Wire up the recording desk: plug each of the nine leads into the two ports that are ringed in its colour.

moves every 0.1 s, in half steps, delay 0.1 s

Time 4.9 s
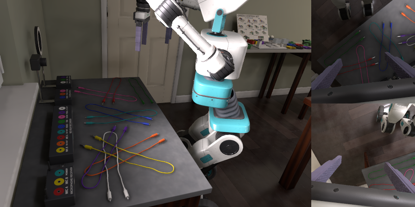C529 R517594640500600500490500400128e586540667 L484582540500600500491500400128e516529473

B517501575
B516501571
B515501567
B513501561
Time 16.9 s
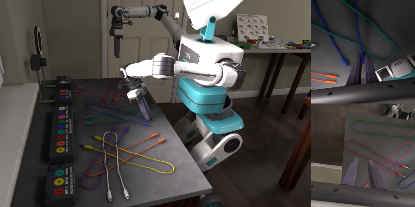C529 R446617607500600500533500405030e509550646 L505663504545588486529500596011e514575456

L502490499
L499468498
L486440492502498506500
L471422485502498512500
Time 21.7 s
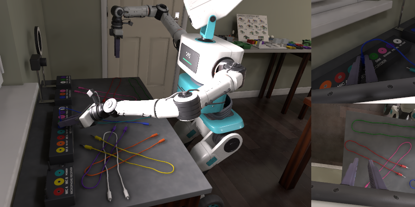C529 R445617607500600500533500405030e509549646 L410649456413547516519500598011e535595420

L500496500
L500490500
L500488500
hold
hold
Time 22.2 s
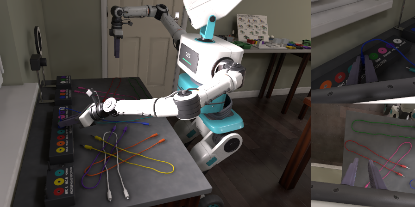C529 R445617607500600500533500405030e509549646 L410649456414548516519500598011e535593420

L500500500
L500508500
hold
L500504500
R498502501
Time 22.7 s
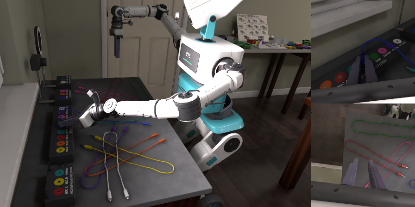C529 R445617607500600500533500405030e509549646 L410649456413547516519500598011e536595419

hold
hold
L500504500500500500511
hold
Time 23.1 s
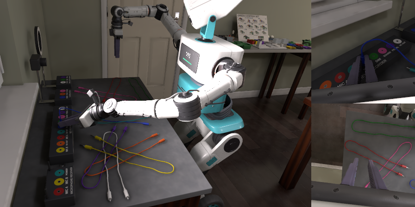C529 R445617607500600500533500405030e509549646 L410649456413547516519500598011e536595419

hold
hold
hold
hold
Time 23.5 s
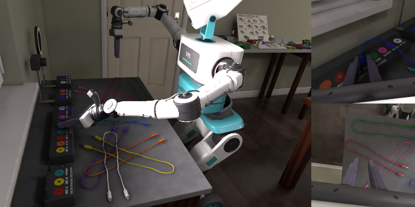C529 R445617607500600500533500405030e509549646 L410650456413547516519500598022e536595420

L503498501
L514488497499500498500
L528478494500500496500
L543464489500500494500e526448471
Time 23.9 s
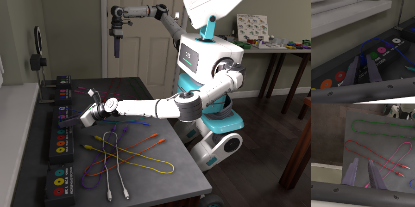C529 R445617607500600500533500405030e509549646 L413647456414548516519500598022e538593417

Re502500499 L558452485498500490500e536432465
L574442475496498484500
L586438466495498481509
L589436459496498478500
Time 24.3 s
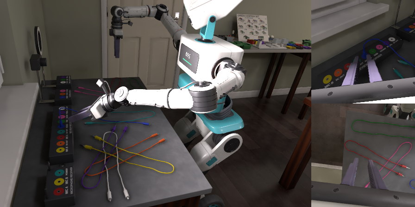C529 R445617607500600500533500405030e509549646 L429635451419557514517501598022e549577409

L589438452497498475500
L589440448497498474500
L591444445496498472500
L590446443495498470500e562470488
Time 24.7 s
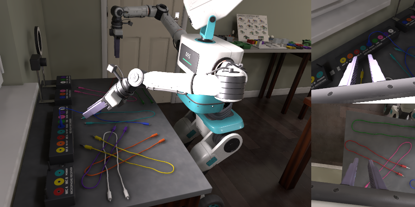C529 R445617607500600500533500405030e509549646 L449622439430571511515500599031e565565404

L590450439495496470500e555474493
L592456432495496468500e549482495
L591466428495496468500e541488496
L581486436496496472500e535494496
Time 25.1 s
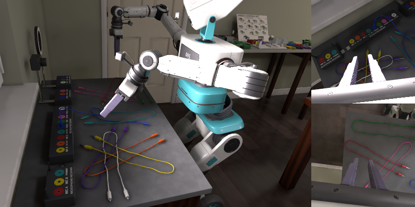C529 R445617607500600500533500405030e509550646 L469612425448585506512500599031e576562402

L565508446498496477500
L540524464499498485500
L519528482
L507520495
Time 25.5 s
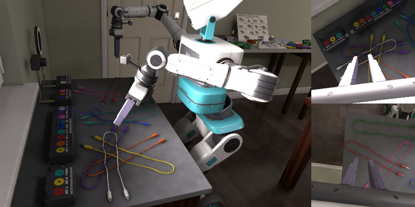C529 R445617607500600500533500405030e509549646 L479616417457590505511500599031e581563401

L502506499499498498500
hold
hold
hold
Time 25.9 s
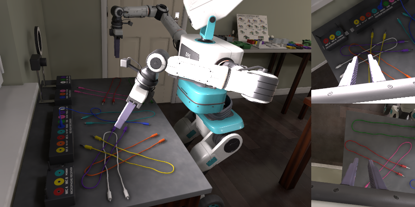C529 R445617607500600500533500405030e509549646 L479617417458591504510500599031e581563401

R500500500500502500500
R503502503498506501500
R505504507497510499500
R508506510497516497500
R511508513496522495500
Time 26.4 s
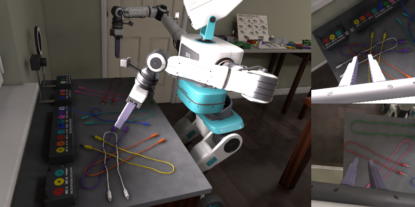C529 R446618608501600499525498403030e510551648 L479617417458591504510500599031e581563401

R513510517496528495500
R515512518493532494500
R519516516493536492500
R521520516493542492500
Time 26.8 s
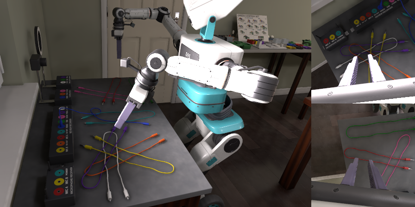C529 R450621612505600493501493400030e513555652 L479617417458591504510500599031e581563401

R523524515492546490500
R526526514491548486500e516528520
R529528509489550483500
R530532502491552480500
